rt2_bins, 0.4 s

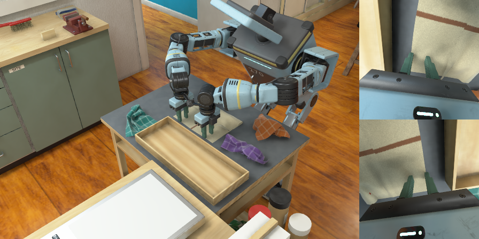R 596 -91 863, 0 0 -100, 100 0 0, 29. L 593 76 863, -1 0 -100, -100 1 1, 30. Base. Camera 1425 945 1890, -48 -62 -62, -76 65 -6

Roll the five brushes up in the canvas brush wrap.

0 128 128 128 127 129 128 195 128 128 128 128 127 128 192 128 128 128
